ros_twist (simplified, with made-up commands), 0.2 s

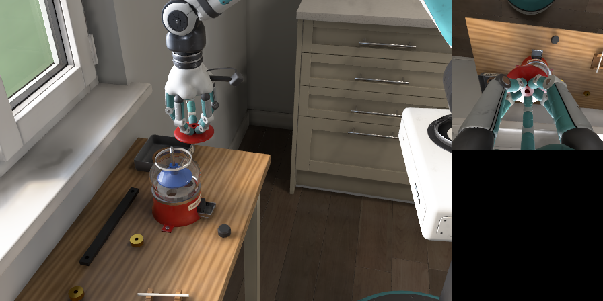R 608 -47 220, 0 0 -100, 83 57 0, 17, tips 0 -16 146, 14 -5 145, 9 13 145, -9 14 146, -16 -5 146. Base. Camera 384 862 801, 14 -81 -57, -99 -14 -4

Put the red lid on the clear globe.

twist: {linear: {x: 0.146, y: 0.093, z: 0.015}, angular: {x: 0.00, y: 0.00, z: 0.00}}
gripper: {position: 0.002}
thumb: {thumb_x: 0.000, thumb_y: 0.000, thumb_z: 0.000}
index: {index_x: 0.000, index_y: 0.000, index_z: 0.000}
middle: {middle_x: 0.000, middle_y: 0.000, middle_z: 0.000}
ring: {ring_x: 0.000, ring_y: 0.000, ring_z: 0.000}
little: {little_x: 0.000, little_y: 0.000, little_z: 0.000}
cmd_vel: {linear: {x: 0.000, y: 0.000}, angular: {z: 0.00}}
